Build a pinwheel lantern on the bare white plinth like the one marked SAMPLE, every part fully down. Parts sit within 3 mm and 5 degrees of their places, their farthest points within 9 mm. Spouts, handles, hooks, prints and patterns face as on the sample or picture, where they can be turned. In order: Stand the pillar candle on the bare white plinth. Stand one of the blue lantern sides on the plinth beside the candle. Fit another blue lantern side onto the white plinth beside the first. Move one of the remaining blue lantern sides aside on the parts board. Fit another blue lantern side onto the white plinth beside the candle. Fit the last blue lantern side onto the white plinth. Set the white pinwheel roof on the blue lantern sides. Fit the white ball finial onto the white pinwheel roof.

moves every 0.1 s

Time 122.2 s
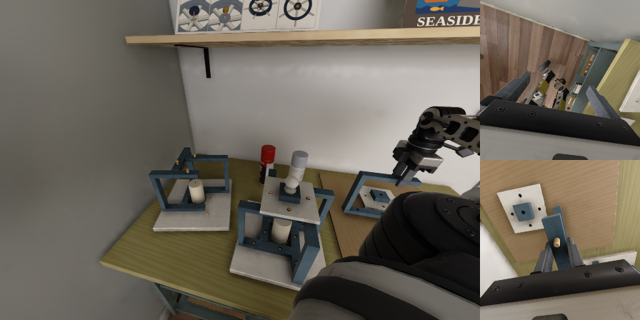C533 R633587352500600500477500403026e615531282 L414571238500600500517500598110e403484174 E460533

R456485519500499501500
R451489520
R448491520500499502500e494500519
R447491520501499502500e493502521
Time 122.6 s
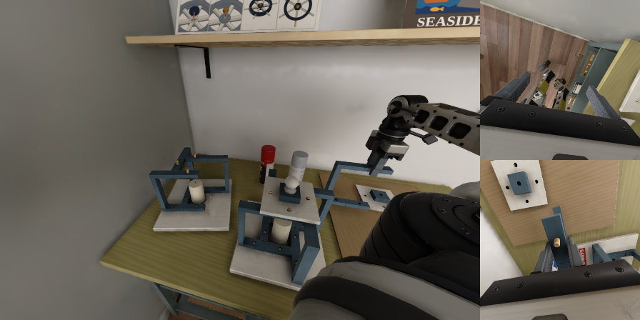C533 R614581359500600500477500403026e613530289 L414572238500600500517500598110e403484174 E460533

R447491519501499502500e492503521
R447492519500498502500e489502525
R447493518500498502500
R447494517501497502500
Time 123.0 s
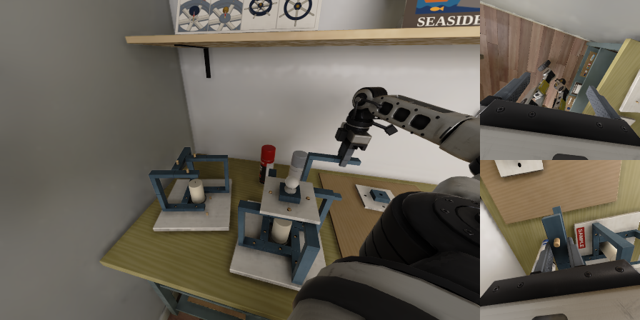C533 R591578368497600500480499402026e608531299 L414571238500600500517500598110e403484174 E460533

R446494516501496503500
R446493515501494503500
R445494514501492503500
R445495512501490502500
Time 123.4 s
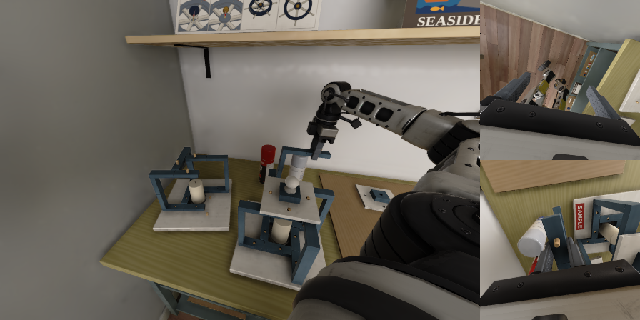C533 R565575375493600501488500401026e601531311 L414571238500600500517500598110e403484174 E460533

R445495509501488502500
R445496507501485502500
R447497504501483502500
R450497501501481502500
